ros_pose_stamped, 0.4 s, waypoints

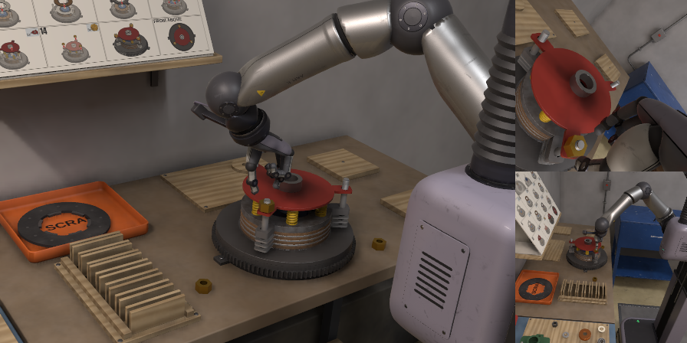R 485 -47 166, 0 0 -100, -3 -100 0, 19, tips 13 17 104, 13 61 105, 6 36 62, -8 34 55. Base. Camera -336 640 676, 71 -57 -41, -60 -80 8
pose: {position: {x: 0.4849, y: -0.0474, z: 0.1663}, orientation: {x: -1.000, y: 0.013, z: 0.002, w: 0.002}}
gripper: {position: 0.0191}
thumb: {thumb_x: 0.0127, thumb_y: 0.0171, thumb_z: 0.1038}
index: {index_x: 0.0130, index_y: 0.0614, index_z: 0.1051}
middle: {middle_x: 0.0057, middle_y: 0.0362, middle_z: 0.0619}
ring: {ring_x: -0.0084, ring_y: 0.0336, ring_z: 0.0549}
base: {forward: 0.0000, left: 0.0000, turn_left: 0.000}

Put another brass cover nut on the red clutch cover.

pose: {position: {x: 0.4870, y: -0.0114, z: 0.1763}, orientation: {x: -0.950, y: -0.313, z: 0.000, w: 0.002}}
gripper: {position: 0.0237}
thumb: {thumb_x: 0.0130, thumb_y: 0.0141, thumb_z: 0.1042}
index: {index_x: 0.0131, index_y: 0.0642, index_z: 0.1055}
middle: {middle_x: 0.0057, middle_y: 0.0362, middle_z: 0.0620}
ring: {ring_x: -0.0092, ring_y: 0.0336, ring_z: 0.0554}
base: {forward: 0.0001, left: -0.0003, turn_left: -0.001}
